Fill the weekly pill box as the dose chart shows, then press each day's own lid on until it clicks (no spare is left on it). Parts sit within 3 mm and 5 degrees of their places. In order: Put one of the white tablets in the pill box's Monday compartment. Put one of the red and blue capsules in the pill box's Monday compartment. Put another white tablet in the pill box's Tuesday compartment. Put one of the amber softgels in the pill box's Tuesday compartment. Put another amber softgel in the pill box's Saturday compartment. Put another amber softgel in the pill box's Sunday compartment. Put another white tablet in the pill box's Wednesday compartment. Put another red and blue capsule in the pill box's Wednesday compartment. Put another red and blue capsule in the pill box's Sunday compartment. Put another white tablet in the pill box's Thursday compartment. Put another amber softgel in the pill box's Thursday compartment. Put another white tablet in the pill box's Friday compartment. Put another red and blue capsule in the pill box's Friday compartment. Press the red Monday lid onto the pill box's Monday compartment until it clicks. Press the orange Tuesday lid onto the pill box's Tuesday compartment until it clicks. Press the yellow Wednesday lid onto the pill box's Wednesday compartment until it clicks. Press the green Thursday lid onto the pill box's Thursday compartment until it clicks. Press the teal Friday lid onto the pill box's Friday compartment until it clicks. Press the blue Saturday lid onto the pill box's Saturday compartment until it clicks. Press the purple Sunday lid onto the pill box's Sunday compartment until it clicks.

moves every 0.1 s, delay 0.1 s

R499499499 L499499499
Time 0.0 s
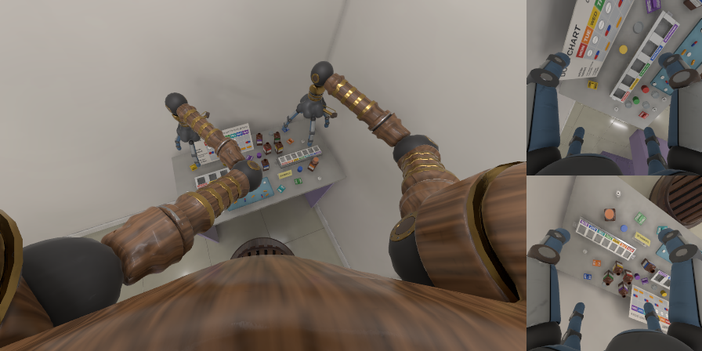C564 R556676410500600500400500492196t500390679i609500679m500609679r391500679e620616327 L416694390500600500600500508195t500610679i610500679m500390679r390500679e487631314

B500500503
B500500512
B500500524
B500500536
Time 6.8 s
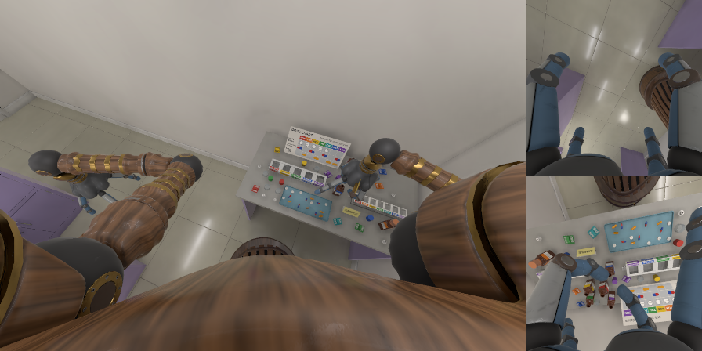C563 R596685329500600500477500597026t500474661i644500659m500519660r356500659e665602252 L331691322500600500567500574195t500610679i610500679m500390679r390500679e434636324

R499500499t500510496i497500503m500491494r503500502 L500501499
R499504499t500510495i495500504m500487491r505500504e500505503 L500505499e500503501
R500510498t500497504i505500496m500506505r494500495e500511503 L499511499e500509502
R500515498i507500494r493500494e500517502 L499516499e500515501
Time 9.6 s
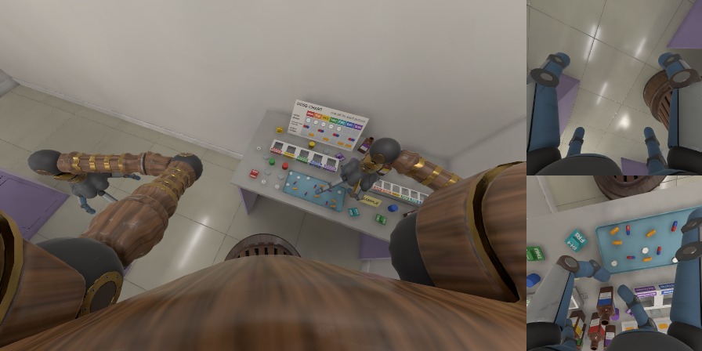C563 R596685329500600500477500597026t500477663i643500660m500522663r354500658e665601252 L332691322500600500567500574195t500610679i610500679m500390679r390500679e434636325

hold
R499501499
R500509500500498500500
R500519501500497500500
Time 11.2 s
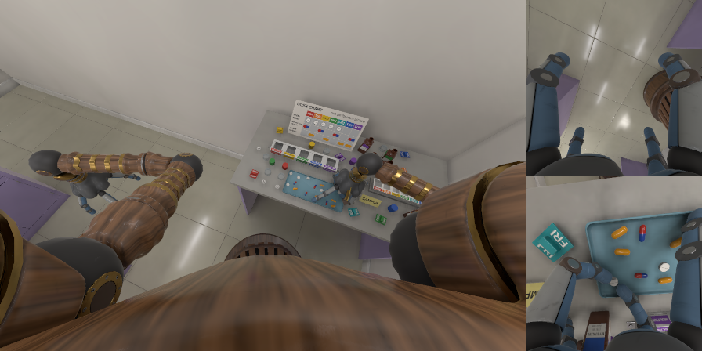C563 R597708331500600500468500595017t500482662i643500660m501518662r354500658e662610254 L332691322500600500567500574195t500610679i610500679m500390679r390500679e434636325

Rt500504501m499496501
Rt500505500m499496500
Rt500501500m500495500
Rt500502498i502500498m500498498r501500501
Ri499500500r504500504
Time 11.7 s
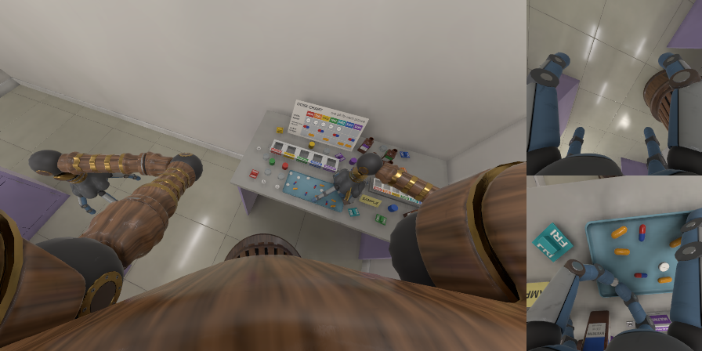C563 R597708331500600500468500595011t500486664i643500661m500516663r354500658e662610254 L332691322500600500567500574195t500610679i610500679m500390679r390500679e434636325

R500501498i498500502m500498497r506500505
R500497498i498500501
R500492499m500498499r503500502
R500484499
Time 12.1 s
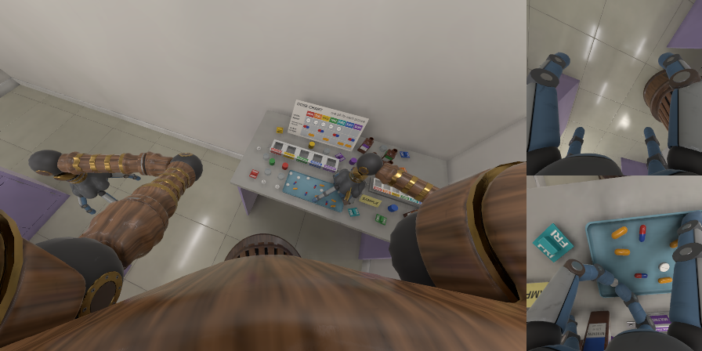C563 R597707331500600500468500595010t500486662i638500664m500516662r362500664e662610254 L332691322500600500567500574195t500610679i610500679m500390679r390500679e434636325

R500478499i502500498r498500498
R500480499
R499484499
R499491499r495500496
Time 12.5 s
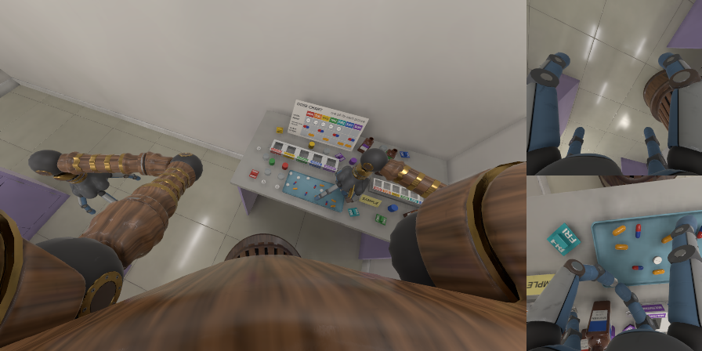C563 R597700331500600500469500595010t500486662i632500669m500516662r367500668e663606254 L332691322500600500567500574195t500610679i610500679m500390679r390500679e434636325

hold
hold
hold
hold
R509495498
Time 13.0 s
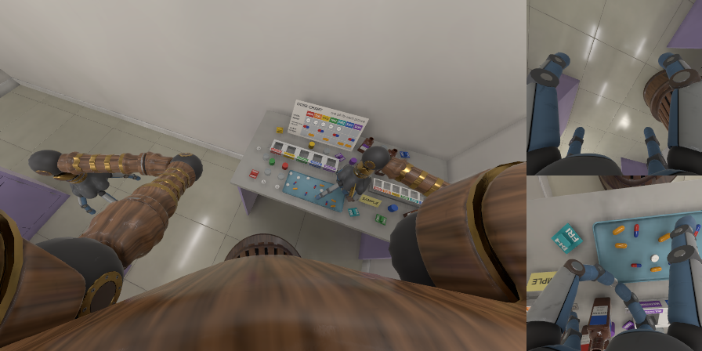C563 R597698331500600500468500595010t500486662i632500669m500515662r367500668e664606254 L331691322500600500567500574195t500610679i610500679m500390679r390500679e434636324

R519490498
R532484497
R541480497
R548480498
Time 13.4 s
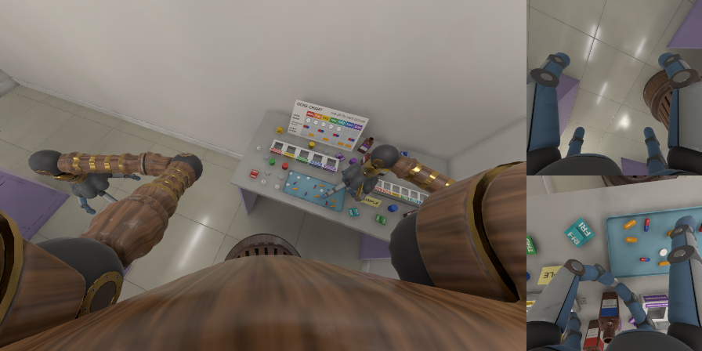C563 R605694330500600500468500595010t500486662i632500669m500516662r367500668e666600249 L332691322500600500567500574195t500610679i610500679m500390679r390500679e434636324

R551485500e508469482
R552496504e511457497
R551506508e511453513
R547512514e506473518
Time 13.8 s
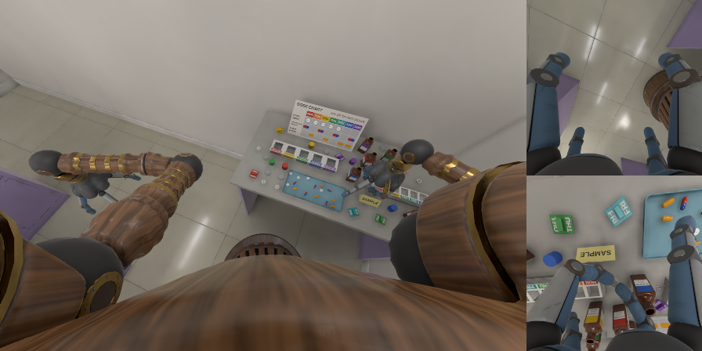C563 R627689331500600500468500595010t500486662i632500669m500516662r367500668e670585242 L331691322500600500567500574195t500610679i610500679m500390679r390500679e434636325

R541514518e502494514
R527514515
R514510510
R505505504
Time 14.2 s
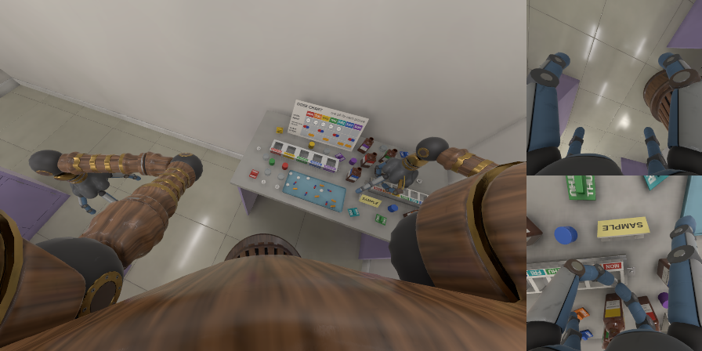C563 R644695338499600499468501595010t500486662i632500669m500516662r367500668e671579248 L331691322500600500567500574195t500610679i610500679m500390679r390500679e434636324

R500501501
R499500499
hold
hold
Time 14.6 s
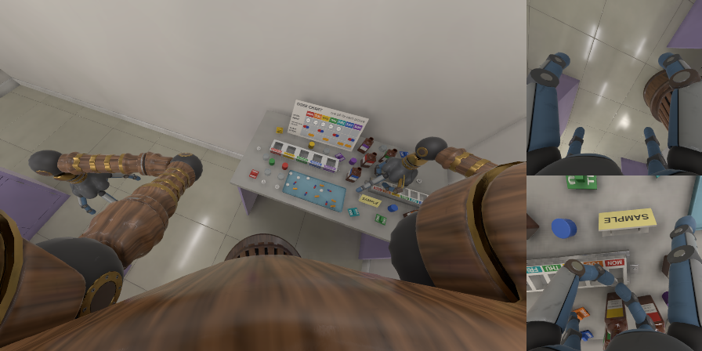C563 R646697339500600499468501595010t500486662i632500669m500516662r367500668e671580249 L331691322500600500567500574195t500610679i610500679m500390679r390500679e434636324

hold
R497504500
R496510500
R497512500
R498510500i505500496r497500497
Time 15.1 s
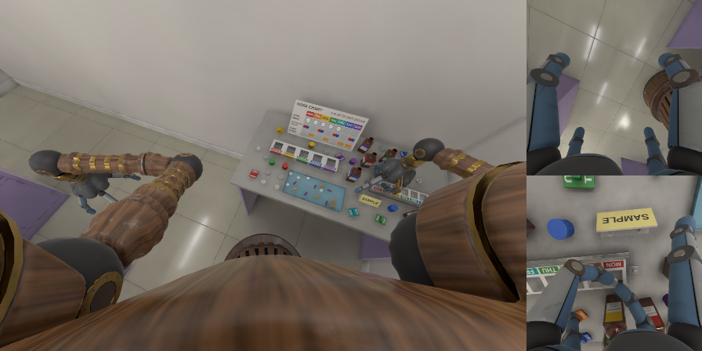C563 R645699340500600499468501595010t500486662i632500669m500516662r367500668e671582250 L331691322500600500567500574195t500610679i610500679m500390679r390500679e434636325

R498505499t500501500i502500499m500499500r499500499
Rt500499500i501500500m500501500r499500500
R499499499t500498500m500502500
Rt500497500m500503500
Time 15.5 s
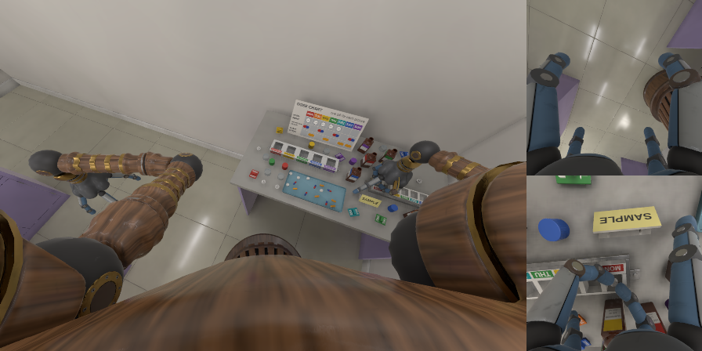C563 R645702340500600499468501595010t500486662i633500669m500516662r369500670e670584250 L331691322500600500567500574195t500610679i610500679m500390679r390500679e434636324

Rt500493500i506500495m500506500r493500495
Ri510500492r490500493
Rm500503501r490500492
Rr493500494
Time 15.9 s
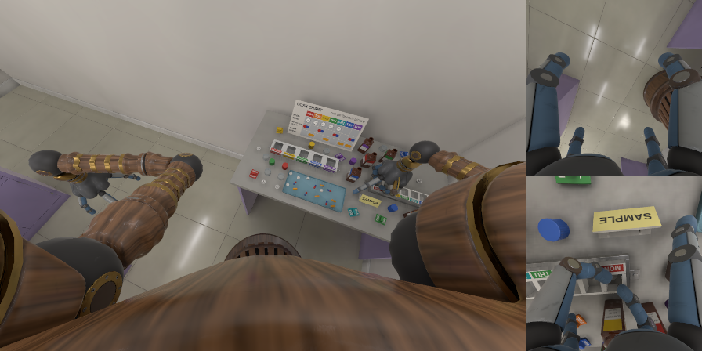C563 R645702340500600499468500595021t500480662i634500668m500521662r362500664e670584250 L331691322500600500567500574195t500610679i610500679m500390679r390500679e434636324

Ri505500496
Ri505500496
Ri505500496r499500499
Ri505500496r499500499
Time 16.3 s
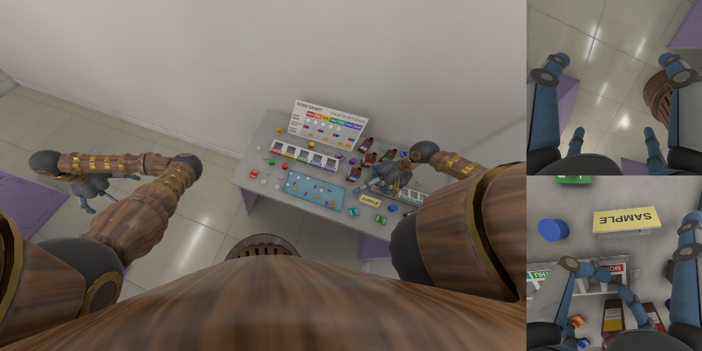C563 R645702340500600500468500595024t500479662i639500664m500522663r355500659e670584250 L331691322500600500567500574195t500610679i610500679m500390679r390500679e434636324

R499498499t500499501i505500495m500501500
R495491499r498500498
R490483498500501500500i504500496
R480475497500503500500t500499500i503500497
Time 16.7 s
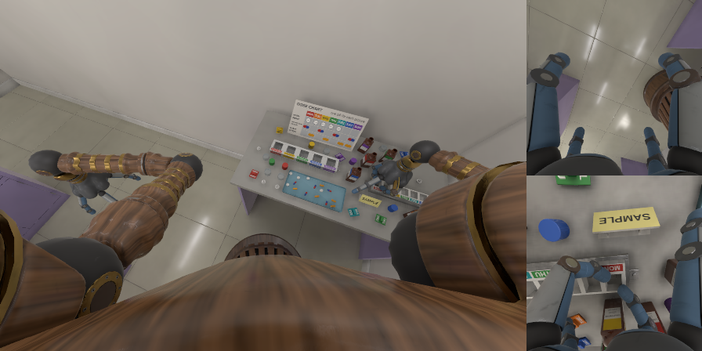C563 R644701340500600500468500595025t500478663i642500661m500522663r356500659e670584250 L331691322500600500567500574195t500610679i610500679m500390679r390500679e434636324

R470470496500504500500i503500497e502488504
R464467495500504500500e502487506
R460467495500505500500i503500497e502488508
R457472495500506500500i503500497
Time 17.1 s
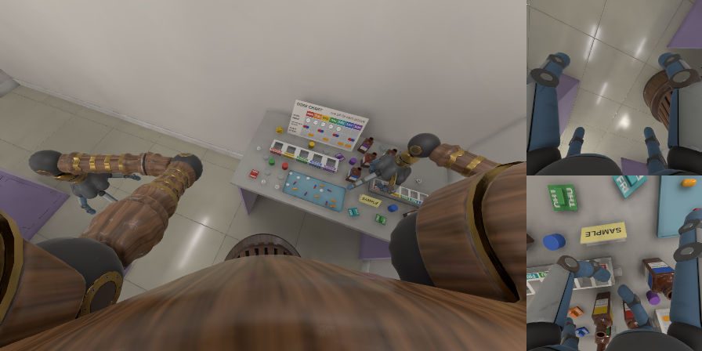C563 R633689338500600500473500596026t500477663i641500662m500523663r356500659e671578250 L331691322500600500567500574195t500610679i610500679m500390679r390500679e434636324

R454481495500506500500i503500497
R451496495499506501500i503500497
R451509494499506501500i503500497
R451516494500506500500
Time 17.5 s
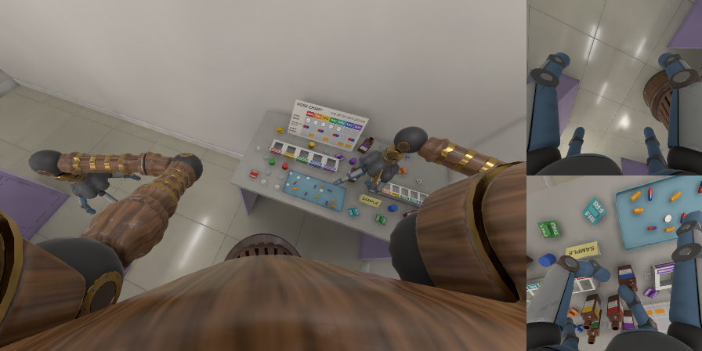C563 R613681337501600500483500599026t500477663i638500664m500523663r356500659e671580256 L332691322500600500567500574195t500610679i610500679m500390679r390500679e434636325

R452518494500506500500i505500496
R455519494500506501500e488531526
R461519495500505501500
R474516496500503500500i505500496
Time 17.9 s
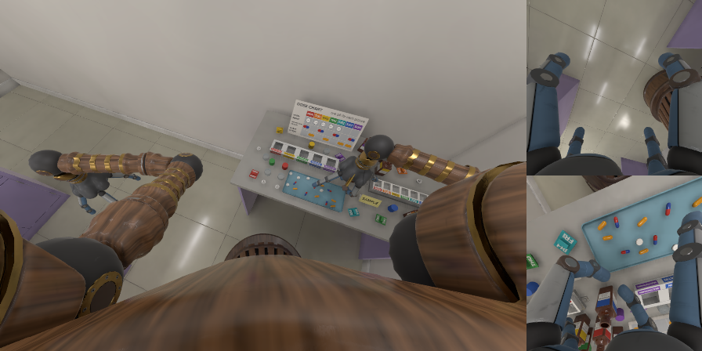C563 R593689334500600500492500600026t500477663i640500663m500523663r356500659e667593266 L332691322500600500567500574195t500610679i610500679m500390679r390500679e434636324

R486513497i505500496
R495507498
R499502499
Ri502500498
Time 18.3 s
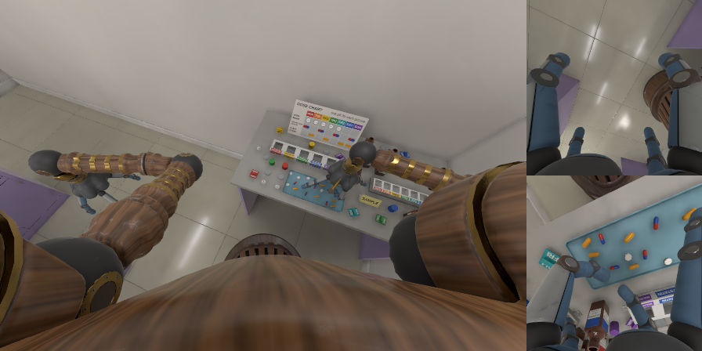C563 R585695333500600499495501600026t500477663i645500659m500523663r356500659e664600270 L332691322500600500567500574195t500610679i610500679m500390679r390500679e434636324

R499500499500501500500
hold
hold
R499508499
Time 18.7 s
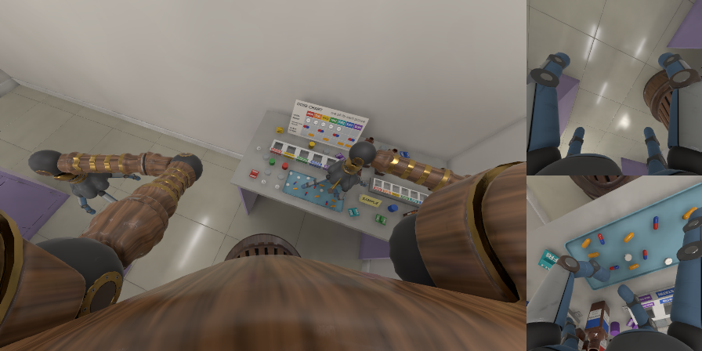C563 R585695333500600499496501600026t500477663i644500659m500523663r356500659e664601270 L332691322500600500567500574195t500610679i610500679m500390679r390500679e434636324

R499518499
R499525499
R499525500
R499519499
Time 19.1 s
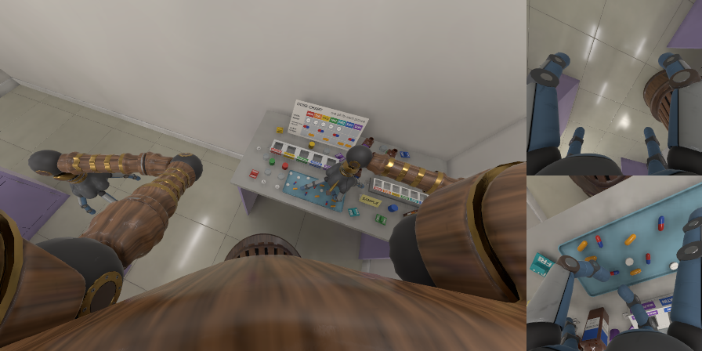C563 R585702333500600499496501600026t500477663i644500659m500523663r356500659e662604270 L332691322500600500567500574195t500610679i610500679m500390679r390500679e434636324

R499511499
R499505499
hold
hold
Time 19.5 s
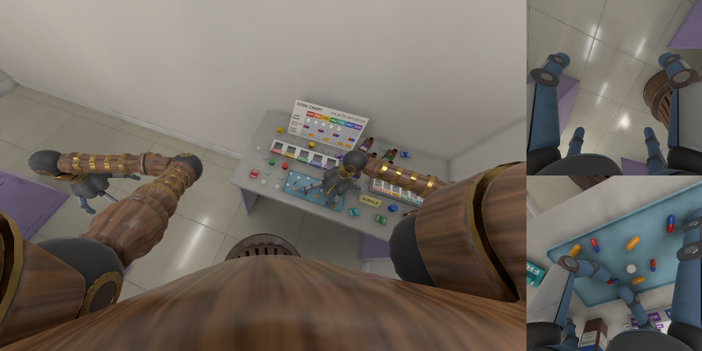C563 R585708334500600500496500600025t500477663i644500659m500522662r356500659e661607270 L332691322500600500567500574195t500610679i610500679m500390679r390500679e434636325

Rt500503500i502500498m500499501r498500498
Rt500505500m500496501
Rt500505500
Rt500505500m500496501
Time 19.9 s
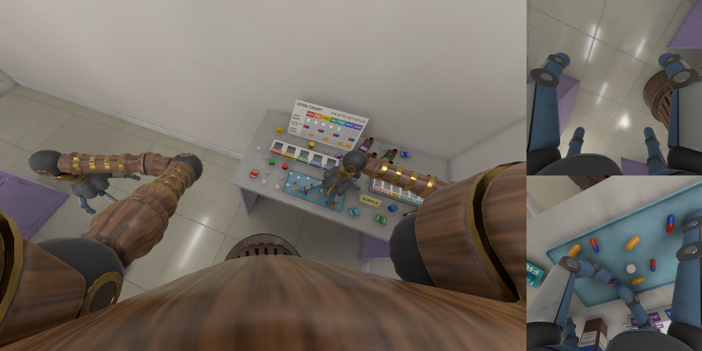C563 R585708334500600500496500600020t500480663i644500660m500520662r357500660e661607270 L332691322500600500567500574195t500610679i610500679m500390679r390500679e434636324

Rt500505500m500496500
Rt500505500m500495500
Rt500505500m500495500
Rt500505500m500495500
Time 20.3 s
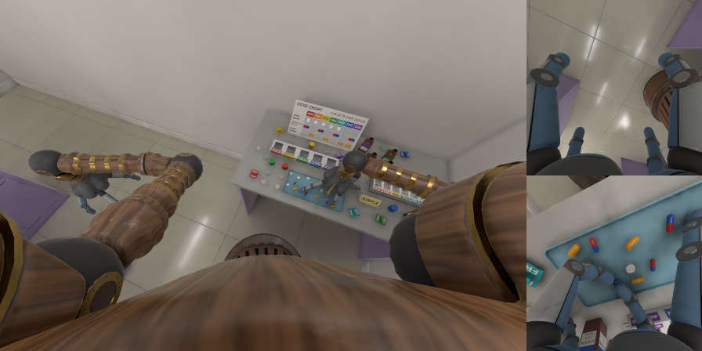C563 R585708334500600500496500600010t500486663i643500660m500516663r357500660e661607270 L332691322500600500567500574195t500610679i610500679m500390679r390500679e434636324

Rt500505500m500495500
Rt500501499i502500498m500499499r498500498
Rt500500498i499500500m500498497r501500500
Ri498500502r502500502
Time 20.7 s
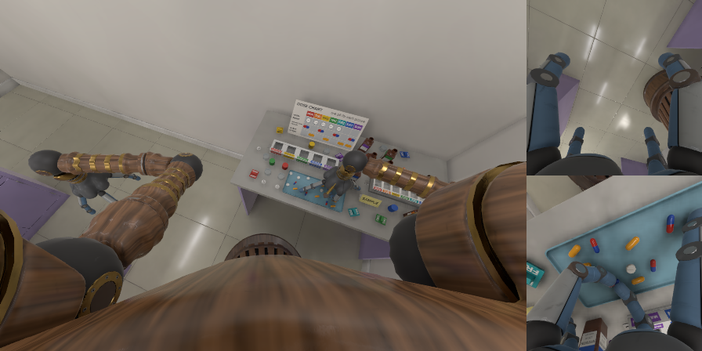C563 R585708334500600500496500600003t500490664i643500660m500513664r357500660e661607270 L332691322500600500567500574195t500610679i610500679m500390679r390500679e434636325

R500500499t500502499i498500502m499497499r502500502
R500496499i499500501m499498500
R500491499500500500500
R500484499i498500501r501500501
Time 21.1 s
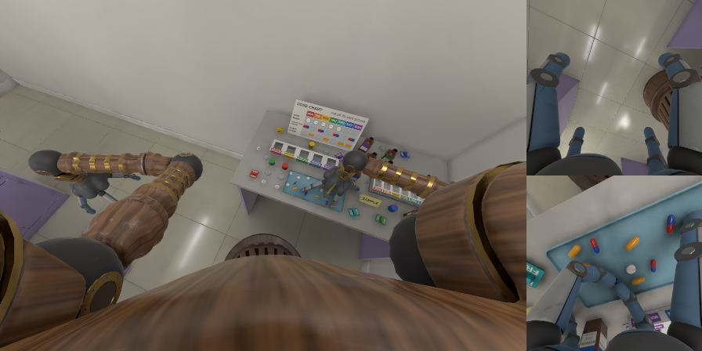C563 R585707333500600500496500600002t500490662i640500663m500512662r361500664e661607270 L332691322500600500567500574195t500610679i610500679m500390679r390500679e434636324

R500479499m500497498
R500480499
R500484499i496500503
R499491499i494500504
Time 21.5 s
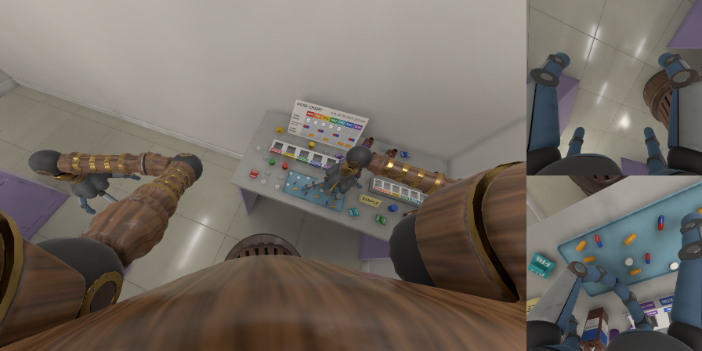C563 R585700333500600500496500600002t500490663i637500664m500512663r362500664e663604269 L332691322500600500567500574195t500610679i610500679m500390679r390500679e434636324

hold
hold
hold
hold
R508496498
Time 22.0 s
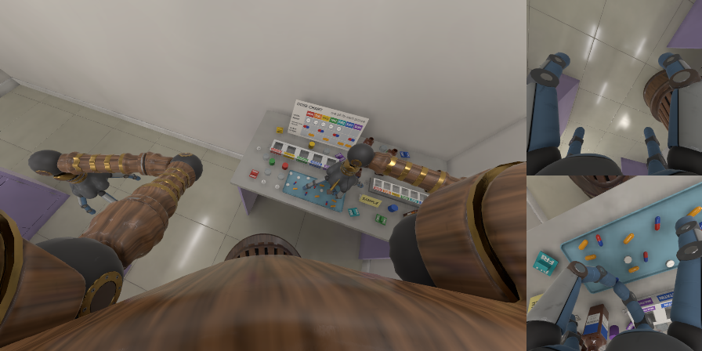C563 R585698333500600500496500600002t500490663i631500669m500512663r362500665e663603269 L332691322500600500567500574195t500610679i610500679m500390679r390500679e434636324

R517492497500499500500e507484492
R529487496500497500500
R538483496500496500500
R544480496500496500500
